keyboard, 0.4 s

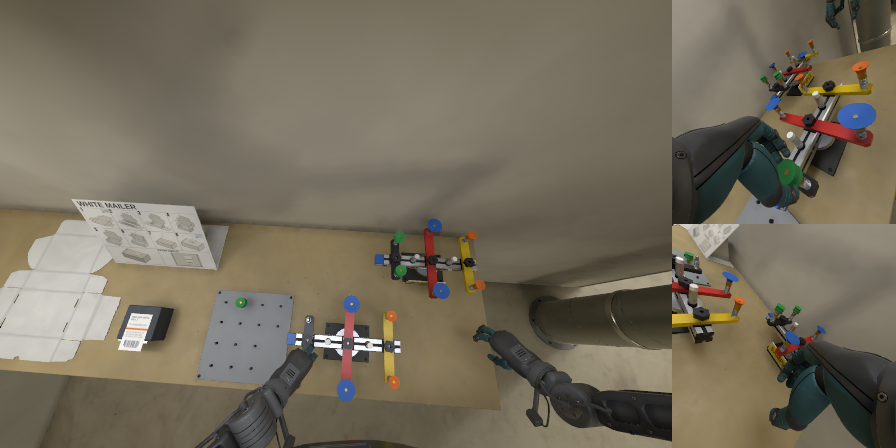R 427 783 -42, 0 100 1, -42 -1 91, 38, tips 15 20 124, 24 73 126, 6 74 125, -10 40 66. L -93 794 -88, -2 100 1, -58 0 -81, 42, tips 15 -18 124, 24 -75 126, 7 -75 125, -10 -40 66. Base. Camera 1837, 0 92 40, 100 0 0

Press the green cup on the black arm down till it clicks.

R> x1 L> d15 r13 w22 k1 l1
